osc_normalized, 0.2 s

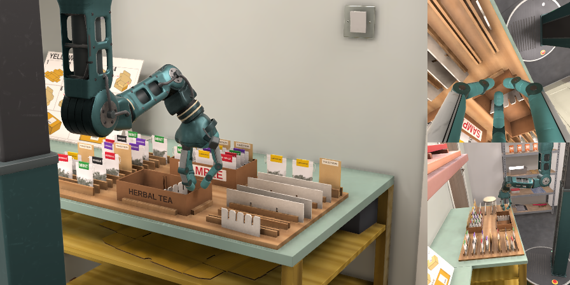R 356 47 89, -1 4 -100, -72 69 4, 20, tips 0 -18 153, 16 9 153, -16 9 153. Base. Camera -599 -1185 614, 61 75 -27, 77 -64 -1

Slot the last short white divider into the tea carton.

[-0.001, -0.122, 0.013, -0.020, 0.002, -0.231, 0.72, 0.000, 0.000, 0.000, 0.000, 0.000, 0.000, 0.000, 0.000, 0.000, 0.000, 0.000, 0.000]
